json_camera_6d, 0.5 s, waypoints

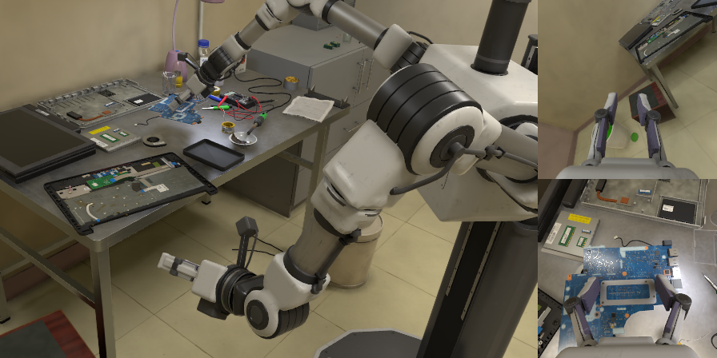R -283 -242 1667, -68 50 54, 33 -45 83, 86. L -147 140 849, -72 -14 68, 60 35 71, 32. Camera 1511, 10 -86 -50
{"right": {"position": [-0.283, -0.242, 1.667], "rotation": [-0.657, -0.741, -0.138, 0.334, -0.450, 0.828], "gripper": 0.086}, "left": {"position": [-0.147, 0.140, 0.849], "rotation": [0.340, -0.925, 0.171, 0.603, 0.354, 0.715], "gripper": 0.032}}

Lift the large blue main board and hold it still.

{"right": {"position": [-0.351, -0.170, 1.487], "rotation": [-0.689, -0.559, -0.461, -0.154, -0.508, 0.847], "gripper": 0.081}, "left": {"position": [-0.237, 0.105, 1.000], "rotation": [0.727, -0.572, 0.379, 0.272, 0.748, 0.606], "gripper": 0.032}}
